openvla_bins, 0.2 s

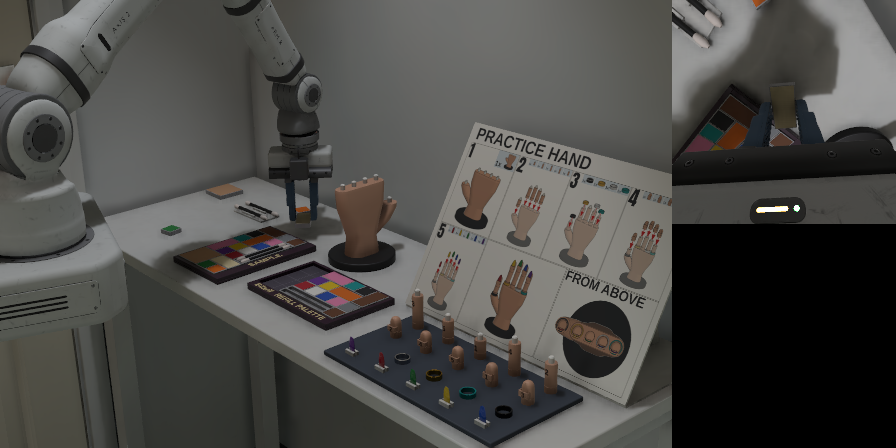R -59 -20 2012, 4 93 36, 100 -2 -5, 27. Base. Camera 737, -4 -93 -35

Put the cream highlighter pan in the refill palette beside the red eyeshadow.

109 133 97 129 156 138 58 128 128 128
